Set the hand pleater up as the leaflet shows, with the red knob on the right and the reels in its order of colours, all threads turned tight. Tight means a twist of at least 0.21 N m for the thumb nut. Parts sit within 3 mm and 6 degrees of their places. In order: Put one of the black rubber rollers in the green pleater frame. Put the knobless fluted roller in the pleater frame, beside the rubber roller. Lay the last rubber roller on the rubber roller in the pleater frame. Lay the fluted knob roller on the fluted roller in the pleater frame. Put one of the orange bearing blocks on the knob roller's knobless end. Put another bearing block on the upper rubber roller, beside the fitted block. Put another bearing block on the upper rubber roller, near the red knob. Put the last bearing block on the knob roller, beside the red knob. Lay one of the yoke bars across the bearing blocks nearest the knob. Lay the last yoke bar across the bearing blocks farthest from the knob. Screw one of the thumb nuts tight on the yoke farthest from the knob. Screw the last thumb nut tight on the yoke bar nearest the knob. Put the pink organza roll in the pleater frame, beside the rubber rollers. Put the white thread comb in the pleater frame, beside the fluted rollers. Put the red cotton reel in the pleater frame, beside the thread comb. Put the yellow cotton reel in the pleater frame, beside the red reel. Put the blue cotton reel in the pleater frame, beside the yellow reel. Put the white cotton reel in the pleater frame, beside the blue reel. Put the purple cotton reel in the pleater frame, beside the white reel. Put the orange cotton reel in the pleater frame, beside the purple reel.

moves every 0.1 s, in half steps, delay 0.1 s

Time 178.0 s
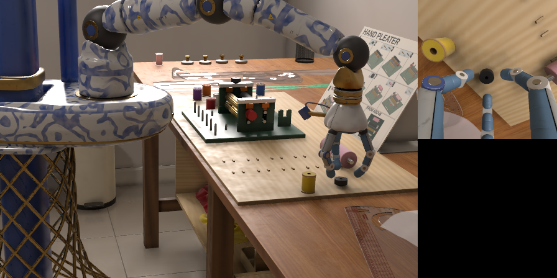C517 R576622606500600500579500562048t500468646i527516647m472516646e507538643

R499518498t500504500i496497500m504498500
Rt500504500i496497500m504498500
Rt500504500i495497500m504497500
R500500500t500504500i495497500m504497500
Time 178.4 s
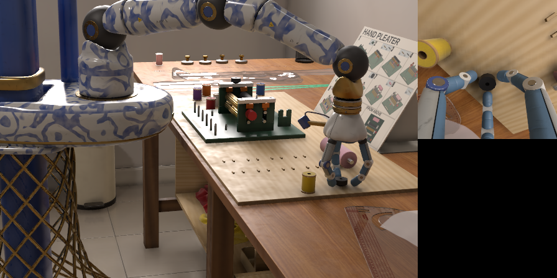C517 R576626606500600500579500562037t500473646i522513647m476514646e507541643

Rt500504500i495497500m504497500
Rt500504501i495497500m504498500
Rt500504500i495497499m504498500
R500496500500498500500t500499500i499500499m504498500
